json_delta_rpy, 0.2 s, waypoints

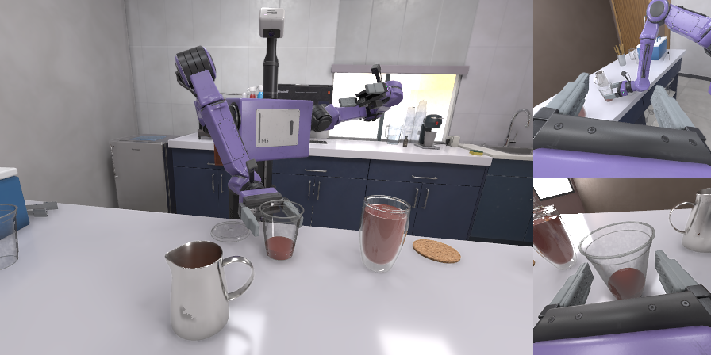R 608 -273 1004, 99 -5 -16, -5 -100 0, 94. L 407 117 1283, 15 -99 -7, -91 -11 -40, 94. Camera 1051 -540 1259, -85 45 -28, 46 89 3

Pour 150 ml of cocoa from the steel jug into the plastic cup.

{"right": {"position": {"x": -42.5, "y": 0.0, "z": 6.7}}, "left": {"position": {"x": -0.4, "y": -0.1, "z": 0.1}}}
